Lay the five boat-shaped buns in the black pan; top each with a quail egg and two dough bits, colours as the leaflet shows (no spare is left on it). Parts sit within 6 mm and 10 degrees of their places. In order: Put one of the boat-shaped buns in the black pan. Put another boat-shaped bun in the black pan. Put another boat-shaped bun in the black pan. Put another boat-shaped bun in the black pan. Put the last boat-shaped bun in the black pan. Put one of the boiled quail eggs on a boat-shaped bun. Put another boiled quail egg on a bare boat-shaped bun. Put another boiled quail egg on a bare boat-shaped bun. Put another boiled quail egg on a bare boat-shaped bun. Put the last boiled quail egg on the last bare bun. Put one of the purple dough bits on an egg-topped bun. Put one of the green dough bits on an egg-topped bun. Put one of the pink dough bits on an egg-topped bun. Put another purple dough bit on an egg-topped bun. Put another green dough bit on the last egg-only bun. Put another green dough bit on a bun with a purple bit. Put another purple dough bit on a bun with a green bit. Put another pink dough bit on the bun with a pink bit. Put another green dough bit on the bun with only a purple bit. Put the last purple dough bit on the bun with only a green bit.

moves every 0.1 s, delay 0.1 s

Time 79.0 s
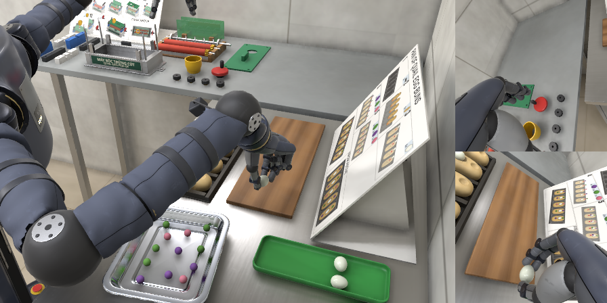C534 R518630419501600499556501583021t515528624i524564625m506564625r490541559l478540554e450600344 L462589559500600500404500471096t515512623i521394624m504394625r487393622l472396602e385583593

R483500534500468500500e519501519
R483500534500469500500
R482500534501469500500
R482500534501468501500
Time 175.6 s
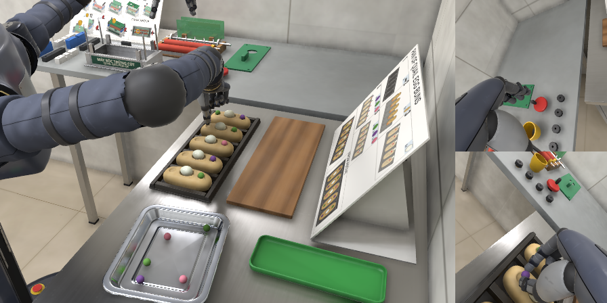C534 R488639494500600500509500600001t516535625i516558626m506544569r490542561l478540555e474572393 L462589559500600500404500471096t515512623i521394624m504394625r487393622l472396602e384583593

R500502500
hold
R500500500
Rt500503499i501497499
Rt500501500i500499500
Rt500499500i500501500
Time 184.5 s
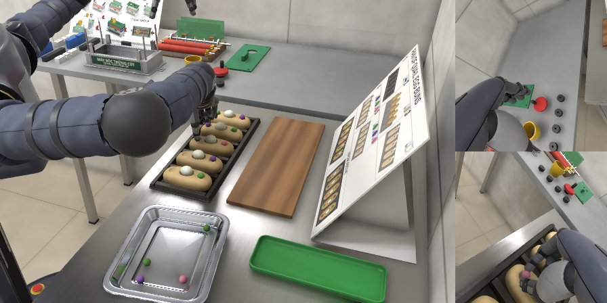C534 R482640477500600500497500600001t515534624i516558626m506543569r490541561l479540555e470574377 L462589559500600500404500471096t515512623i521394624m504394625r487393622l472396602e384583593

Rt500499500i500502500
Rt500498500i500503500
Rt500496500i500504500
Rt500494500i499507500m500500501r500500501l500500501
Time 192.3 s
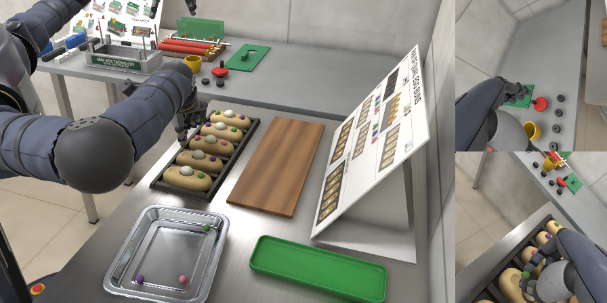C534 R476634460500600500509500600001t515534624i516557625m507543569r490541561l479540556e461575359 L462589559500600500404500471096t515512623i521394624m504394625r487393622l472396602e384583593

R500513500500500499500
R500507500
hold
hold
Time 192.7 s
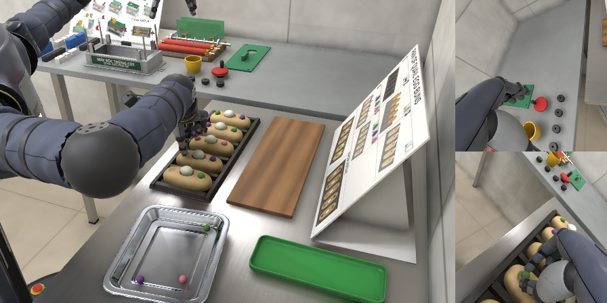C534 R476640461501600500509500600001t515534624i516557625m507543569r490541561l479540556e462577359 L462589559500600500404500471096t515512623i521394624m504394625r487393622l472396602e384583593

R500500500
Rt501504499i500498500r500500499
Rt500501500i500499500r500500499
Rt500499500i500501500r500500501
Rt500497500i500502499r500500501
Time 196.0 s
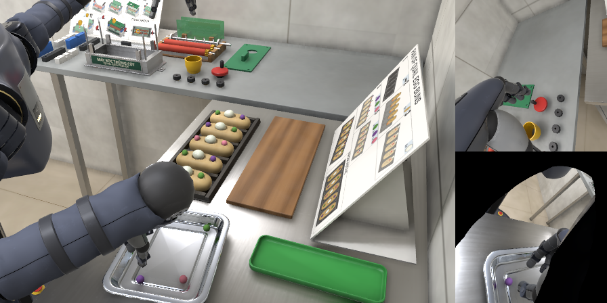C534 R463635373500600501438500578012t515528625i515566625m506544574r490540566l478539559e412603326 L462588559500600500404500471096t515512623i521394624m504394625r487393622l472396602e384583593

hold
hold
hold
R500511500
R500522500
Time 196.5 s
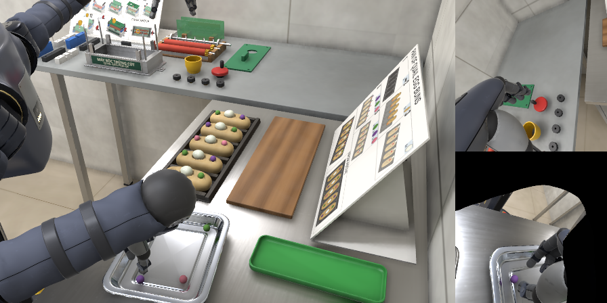C534 R463637372500600500437500577012t515528625i515566625m506544574r490540566l478539559e411603325 L462589559500600500404500471096t515512623i521394624m504394625r487393622l472396602e384582593

R500523500
R500519500
R500511500499500500500
hold
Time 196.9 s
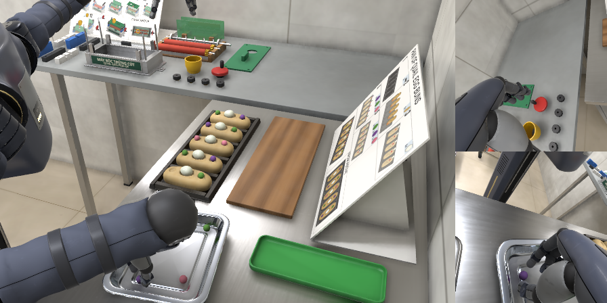C534 R463646372500600500437500577012t515528625i515566625m506544574r490540566l478539559e410603325 L462589559500600500404500471096t515512623i521394624m504394625r487393622l472396602e384582593

hold
hold
Rt500506500i500496500
hold
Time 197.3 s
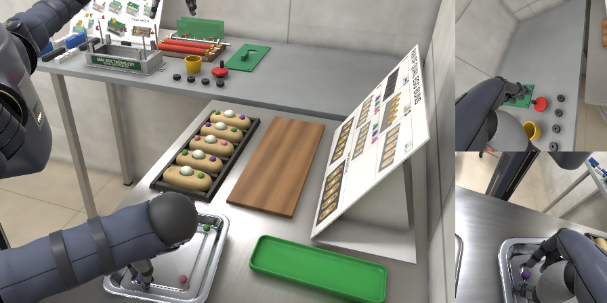C534 R463647372500600499437501577012t515528625i515566625m506544574r490540566l478539559e411603325 L462589559500600500404500471096t515512623i521394624m504394625r487393622l472396602e384582593

Ri500496500
R500500500t500505500i500495500
Rt500505500
Rt500505500i500495500
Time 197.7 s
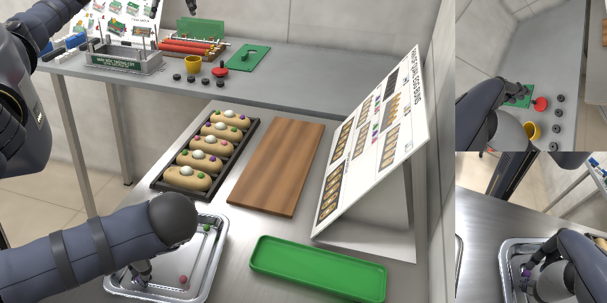C534 R463647372500600499437501577003t515535625i515561626m506544574r490540566l478539559e411603325 L462589559500600500404500471096t515512623i521394624m504394625r487393622l472396602e384582593

Rt500503499i500497499m500500499r500500499
Rt501504498i501496498m500500497r500500498l501500498
R500495500r500500497
R500485500t501507498i501494499m500500497r500500497l501500497
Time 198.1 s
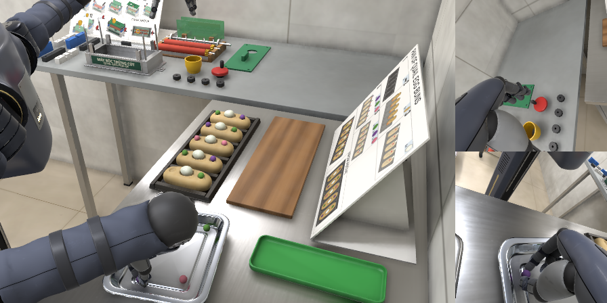C534 R463647372500600499437501577001t515535625i516559625m506544573r490540565l479540558e411603325 L462589559500600500404500471096t515512623i521394624m504394625r487393622l472396602e384582593

R500474505500502500500m500500497
R501466512501506500500
R502467524501510500500m500500498r500501498
R503476537500511500500
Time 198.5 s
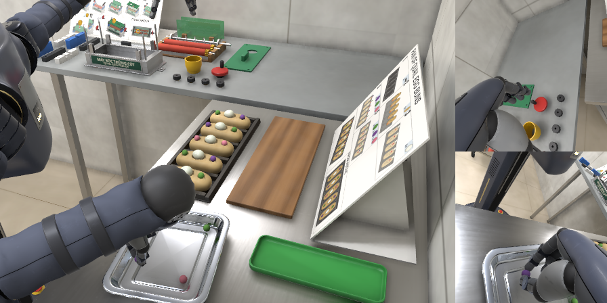C534 R463635376500600500442500581000t515537624i516559626m506544570r490540562l479540556e412602325 L462589559500600500404500471096t515512623i521394624m504394625r487393622l472396602e384582593

R503487546500512500500
R504495550501512500500
R504499550501512500500
R504500550501512500500
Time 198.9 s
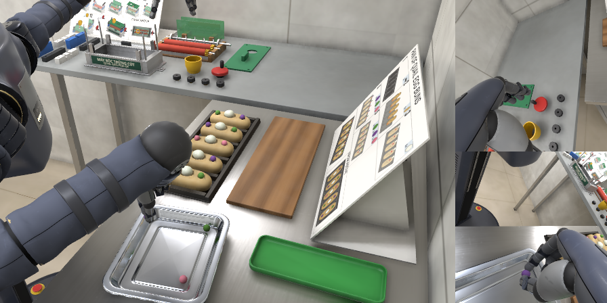C534 R465630396500600499457501590000t515537624i516559626m506544569r490541561l479540556e419598327 L462589559500600500404500471096t515512623i521394624m504394625r487393622l472396602e384582593

R504501551501512500500
R504501551501512499500
R504501551501512499500e527484514
R504500551501512499500e530480518
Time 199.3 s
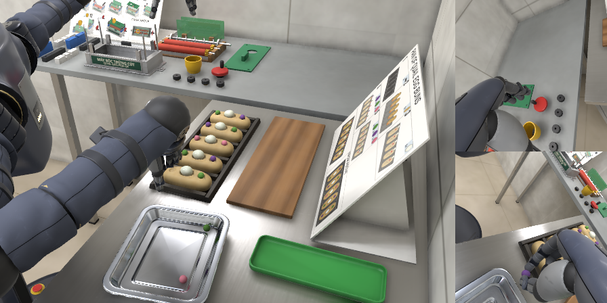C534 R467630418500600500474500597000t515537624i516559626m506544569r490541561l479540556e430592331 L462589559500600500404500471096t515512623i521394624m504394625r487393622l472396602e384582593

R504500549501512499500
R503502546501511500500
R503505538501509500500
R503509526501507499500
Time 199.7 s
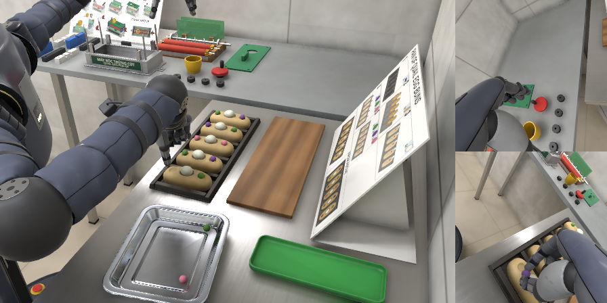C534 R469630439500600500490500600000t515537624i516559626m506544569r490541561l479540556e444584340 L462589559500600500404500471096t515512623i521394624m504394625r487393622l472396602e384583593

R502509514501505499500
R500504505
hold
R500500500
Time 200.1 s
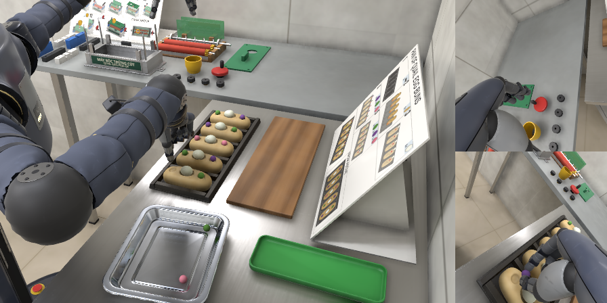C534 R469633444500600500496500600000t515537624i516559626m506544569r490541561l479540556e449582345 L462589559500600500404500471096t515512623i521394624m504394625r487393622l472396602e384583593

hold
R501504500
R500512500
R500516499
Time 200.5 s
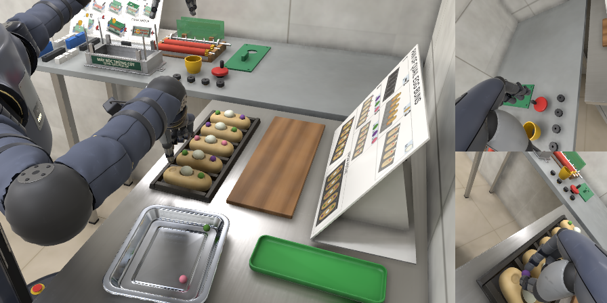C534 R470634445500600501496499600000t515537624i516559626m506544569r490541561l479540556e449582345 L462589559500600500404500471096t515512623i521394624m504394625r487393622l472396602e384583593

R499516499e501500502
R499511500e501499502
R500504500499500500500
hold
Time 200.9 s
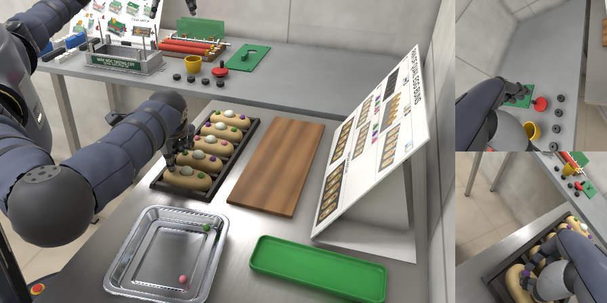C534 R469640444500600500496500600000t515537624i516559626m506544569r490541561l479540556e450583345 L462589559500600500404500471096t515512623i521394624m504394625r487393622l472396602e384583593

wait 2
Rt500502499i500497499
Rt500501500i500499500
Rt500499500i500502500
Rt500498500i500503500
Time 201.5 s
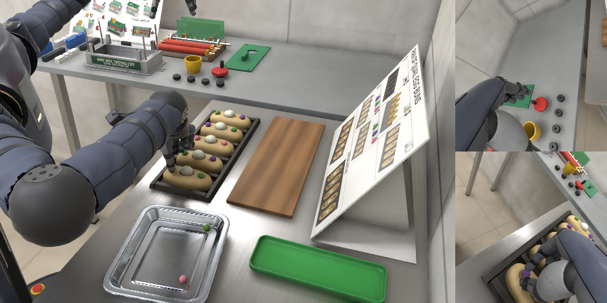C534 R470640444500600500496500600001t515536624i516559626m506544569r490541561l479540556e450583345 L462589559500600500404500471096t515512623i521394624m504394625r487393622l472396602e384583593

Rt500496500i499504500
Rt500493500i499506500m500500501r500500501l500500501
Rm500500502r500500502l500500502
Rm500500502
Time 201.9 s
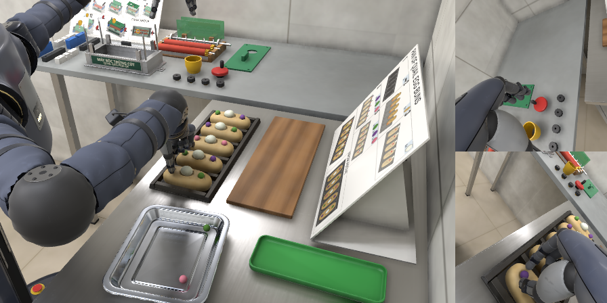C534 R470640444500600500496500600007t515532625i515563626m506544569r490541561l479540556e450583345 L462589559500600500404500471096t515512623i521394624m504394625r487393622l472396602e384583593

Rt500499500i500501500m500500502r500500502l500500502
Rm500500502r500500502l500500502
R500494500m500500502r500500502
R500484500m500500502r500500502
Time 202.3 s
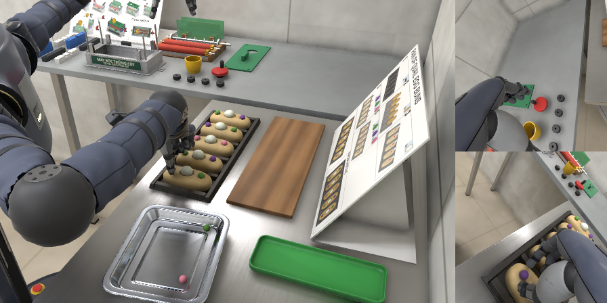C534 R470640444500600500496500600012t515528625i515566626m506544572r490540564l478539559e450583345 L462589559500600500404500471096t515512623i521394624m504394625r487393622l472396602e384583593

R499472496
R499462489
R499457480i500499499m500500501
R498458472
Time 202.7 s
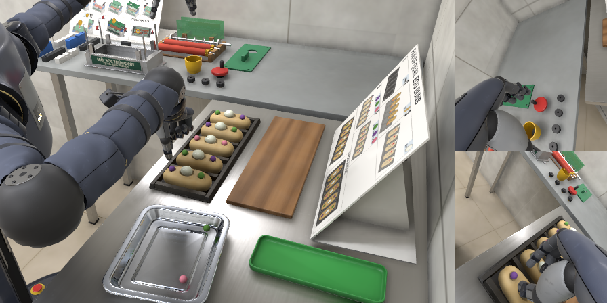C534 R469626441500600500496500600012t515528625i515566626m506544573r490540566l478539559e447581343 L462589559500600500404500471096t515512623i521394624m504394625r487393622l472396602e384583593

R497461466
R497463462500500501500
R498466461
R498470464
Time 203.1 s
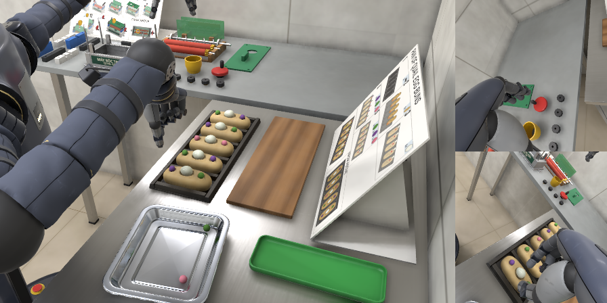C534 R468609426500600501496499600011t515528625i515565625m506544574r490540566l478539559e438584336 L462589559500600500404500471096t515512623i521394624m504394625r487393622l472396602e384583593

R498476471
R499482479
R500489487
hold
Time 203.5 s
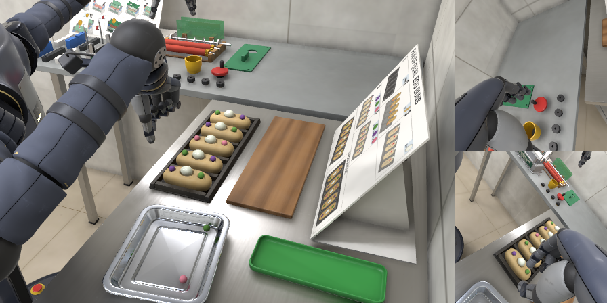C534 R467599414500600501496499600011t515528625i515565625m506544574r490540566l478539559e432587332 L462589559500600500404500471096t515512623i521394624m504394625r487393622l472396602e384583593

hold
hold
R500500500
hold
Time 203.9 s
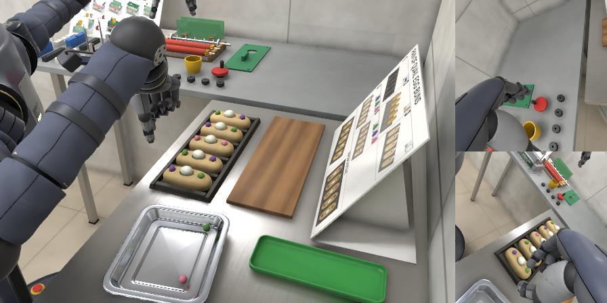C534 R467599414500600500496500600011t515528625i515565625m506544574r490540566l478539559e432587332 L462589559500600500404500471096t515512623i521394624m504394625r487393622l472396602e384583593

hold
hold
hold
hold
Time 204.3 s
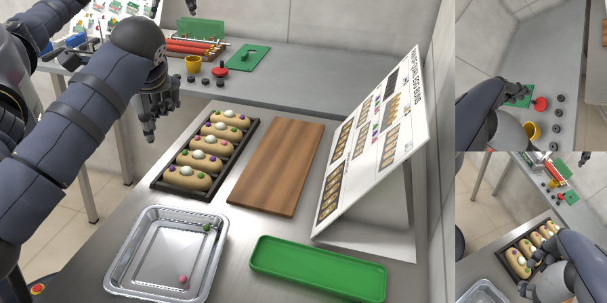C534 R467599414500600500496500600011t515528625i515565625m506544574r490540566l478539559e432587332 L462589559500600500404500471096t515512623i521394624m504394625r487393622l472396602e384583593

hold
hold
hold
hold
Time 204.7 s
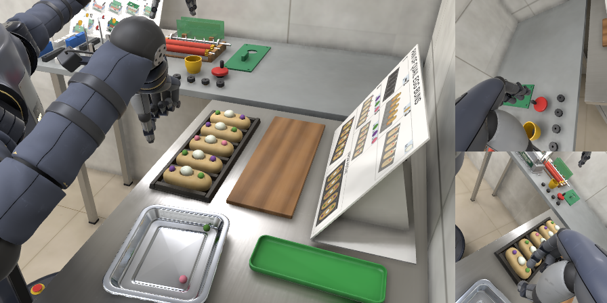C534 R467599414500600500496500600011t515528625i515565625m506544574r490540566l478539559e432587332 L462589559500600500404500471096t515512623i521394624m504394625r487393622l472396602e384583593

done
